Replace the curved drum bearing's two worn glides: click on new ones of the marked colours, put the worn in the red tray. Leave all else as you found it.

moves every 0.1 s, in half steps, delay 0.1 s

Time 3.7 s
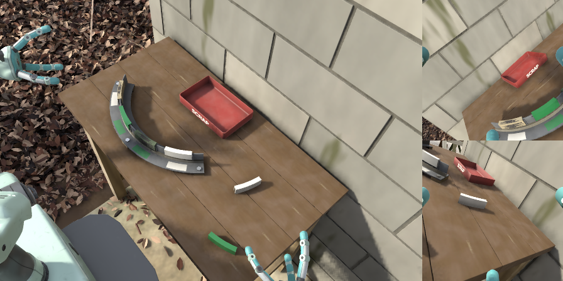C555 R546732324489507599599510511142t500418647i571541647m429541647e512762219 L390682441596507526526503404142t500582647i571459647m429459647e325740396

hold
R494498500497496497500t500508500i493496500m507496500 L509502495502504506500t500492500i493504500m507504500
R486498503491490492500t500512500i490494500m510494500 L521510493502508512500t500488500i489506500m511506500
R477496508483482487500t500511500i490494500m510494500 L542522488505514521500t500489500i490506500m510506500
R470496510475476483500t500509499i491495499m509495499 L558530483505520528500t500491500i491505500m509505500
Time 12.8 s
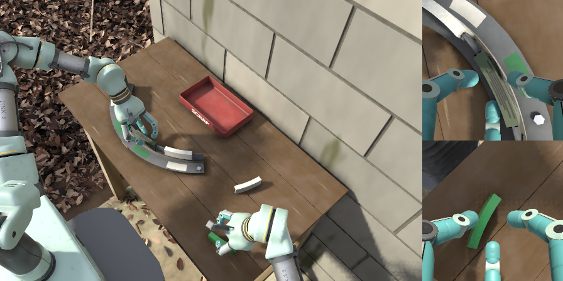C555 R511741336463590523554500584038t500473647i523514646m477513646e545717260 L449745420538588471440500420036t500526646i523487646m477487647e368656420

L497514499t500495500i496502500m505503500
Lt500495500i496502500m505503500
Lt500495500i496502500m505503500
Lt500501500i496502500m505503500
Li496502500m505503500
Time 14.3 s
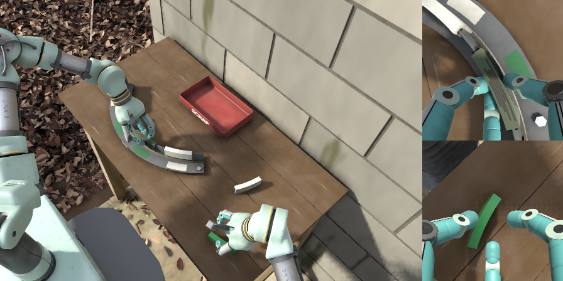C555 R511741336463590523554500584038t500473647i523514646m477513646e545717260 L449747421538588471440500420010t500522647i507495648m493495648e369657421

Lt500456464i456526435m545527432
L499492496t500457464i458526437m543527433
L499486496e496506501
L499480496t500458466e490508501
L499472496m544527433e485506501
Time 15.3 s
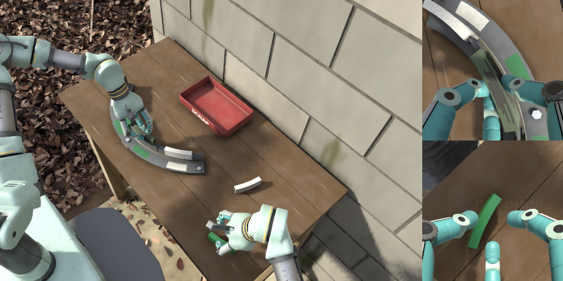C555 R511741336463590523554500584038t500473647i523514646m477513646e545717260 L447737420539587472441501419004t500519645i504495645m496496646e357659419

L423462511492484488500e392560479
L422488511492484488500e394594485
L429498513492484490500e399618487
L443500513492484490500e418620489
R499498498 L457500510495484491500e445586487
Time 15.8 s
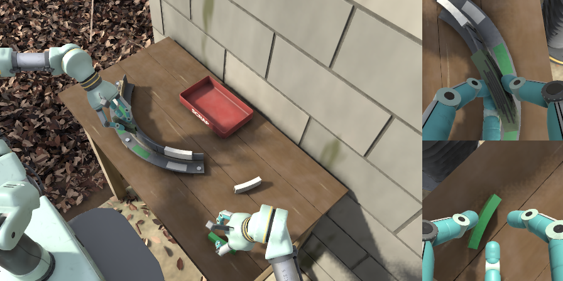C555 R511741336463590523554500584038t500473647i523514646m477513646e545717260 L431730424552581472451501413004t500519645i504495645m496496646e333680414

L465500510496484493500e460546482
L467498509496486495500e468500475
L477498514496482495500e476492479
L511500528496474495500e501514504
L547502535497470499500e529572537
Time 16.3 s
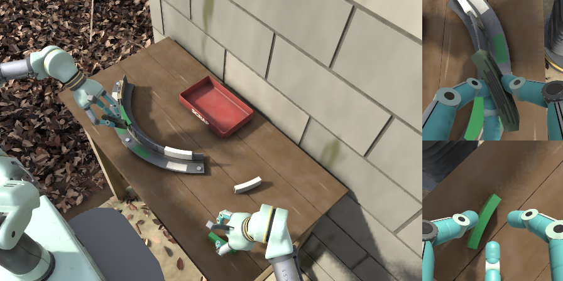C555 R511741336463590523554500584038t500473647i523514646m477513646e545717260 L425731427559577477463500407004t500519645i504495645m496496646e327684410

L563504532498476501500e556650561
L561502526499482503500
L555498520499484503500
L556496515501486504500
L573498516502486506500
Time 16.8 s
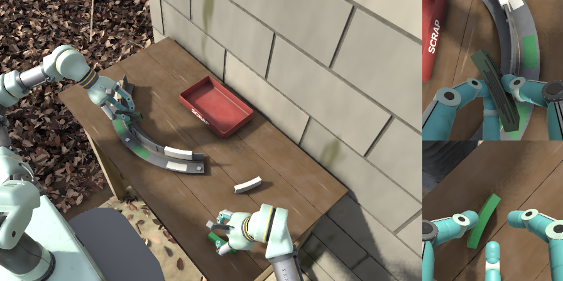C555 R511741337463590523554500584038t500473647i523514646m477513646e545717260 L438732434562577485479498402004t500519645i504495645m496496646e342714422

L598500522503484508500
L621500529501480510500
L631498532501478510500
L631498532503478509500e651510528
L627498533503478509500
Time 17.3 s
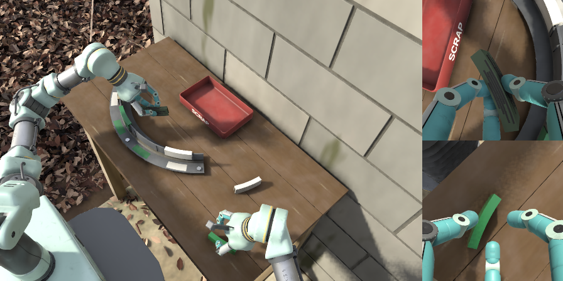C555 R511741336463590523554500584038t500473647i523514646m477513646e545717260 L461732441558581493492497400004t500519645i504495645m496496646e372720431

L627500532503478509500
L627498533503478508500
L627500533503478508500
L628500535503476508500
L625510534503478509500
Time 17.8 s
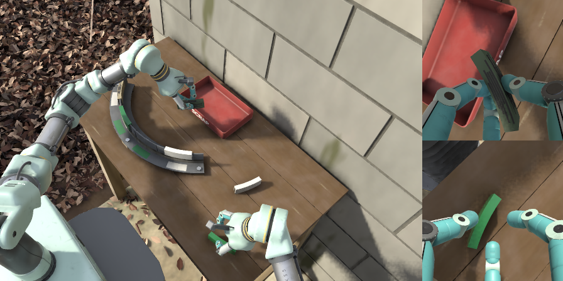C555 R511741336464590523554500584038t500473647i523514646m477513646e545717260 L490733449552585503509498400004t500519645i504495645m496496646e402715431

L620520532503478508500e630464467
L590532525502484506500e594472471
L554540516
L520534510502494499500
hold
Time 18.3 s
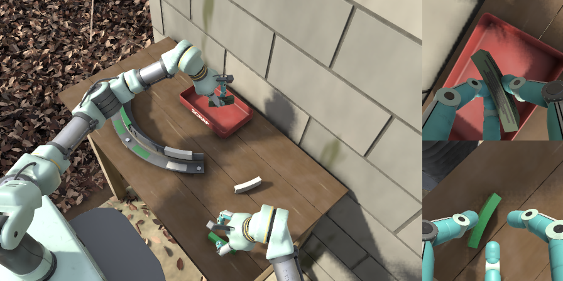C555 R511742336463590523554500584038t500473647i523514646m477513646e545717260 L511739455546588510521500402004t500519645i504495645m496496646e421711426

L498504501
hold
hold
L498512501
L499530503
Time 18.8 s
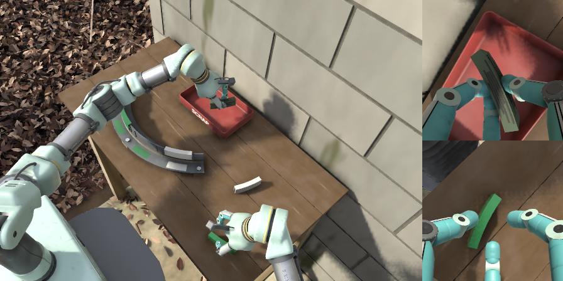C555 R511741336463590523554500584038t500473647i523514646m477513646e545717260 L511741455547588511522500403004t500518645i504495645m496496646e421712426

L497556503
L496568501t500459467i458526439m544527435
L497562499t500468478i466522460m536523457
L497542499t500489494i492507489m510508487
L497520499t500506501i516493500m484493499
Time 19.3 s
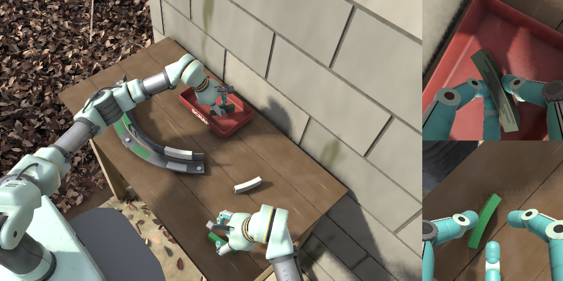C555 R511741336463590523554500584038t500473647i523514646m477513646e545717260 L511753456546588511522500403005t500519645i505495645m496496646e419719425

Lt500509502i519491502m481491501
Lt500509502
L499494496m489494502
L499478496t500501500
L497458499t500499500m496498501
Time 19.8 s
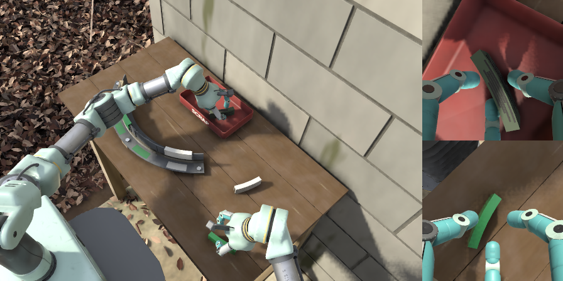C555 R511741336463590523554500584038t500473647i523514646m477513646e545717260 L511755456547588511522500403037t500529647i523487647m479487646e419719425

L496422499
L487396500500496500500m500501500
L465388501500486500500e489444512
L439400506500474500500e464454518
L415432510500464500500e436472523
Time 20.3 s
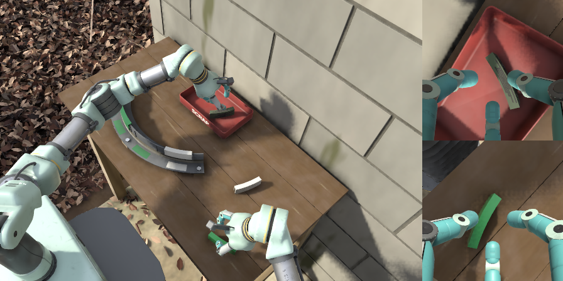C555 R511741336463590523554500584038t500473647i523514646m477513646e545717260 L508737456546588513527500404038t500527647i523486647m476487647e416708428

L401464512500458500500e418482525
L395488514500456500500
L395498514500454500500e415494518
L397498513500454500500e416488513
L396498511500454500500
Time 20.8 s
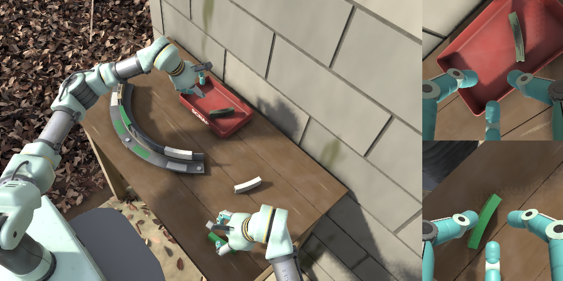C555 R511741336463590523554500584038t500473647i523514646m477513646e545717260 L484730460539587529559500420038t500527647i524486647m476487647e396705433

L396500511500456500500
L398498511500456500500
L399498513500456500500e430484500
L399498513500454500500
L397496513500454500500
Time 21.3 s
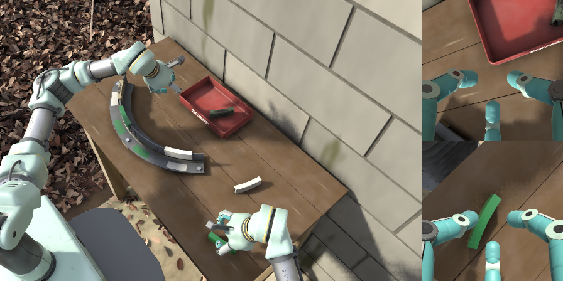C555 R511741336463590523554500584038t500473647i523514646m477513646e545717260 L463731463528587540581500441038t500527647i524486647m476487647e379703433

L397498513500454500500
L397498513500454500500
L399498513500454500500
Re501498502 L399498513500456500500e443482487
L399498515500456500500
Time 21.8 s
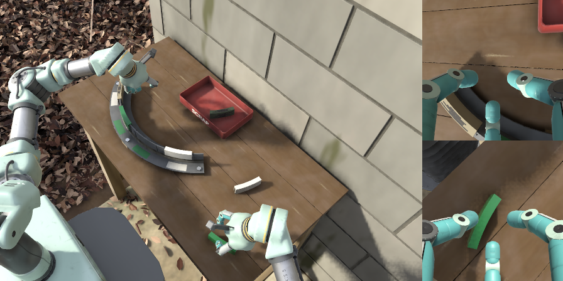C555 R511741336463590523554500584038t500473647i523514646m477513646e545717260 L440731467513587547596500473038t500527647i524486647m476487647e364700431

L399512515500456500500
L405528513500458500500
L429558509501468502500
L459576503501482502500t500495500i496503500m504502500
L485572499i495503500
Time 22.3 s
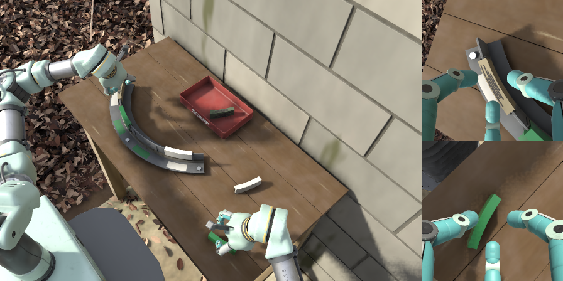C555 R511741336463590523554500584038t500473647i523514646m477513646e545717260 L420738470499587549600500503038t500527647i523486647m476487647e353702428

L497552497t500495500m505502500
L499524498t500495500i495503500m505502500
L499508496t500495500i495503500m505503500
Lt500495500i495503500m504503500
Lt500499500i495503500m505503500
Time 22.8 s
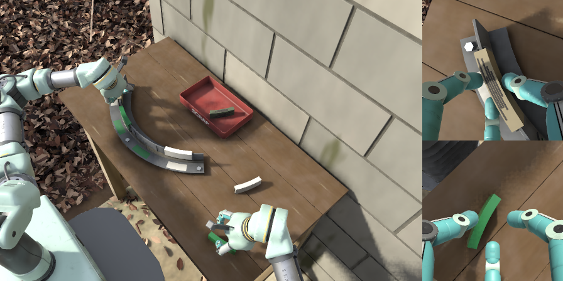C555 R511741336463590523554500584038t500473647i523514646m477513646e545717260 L419747470498587549600500504022t500520647i516491647m483490647e351704427

L499496498500498500500i495503500m505503500
Lt500500499i499501499m505503500
Lm505503499
Lt500488495i487507493m511507493
Lt500470483i467519473m531518473
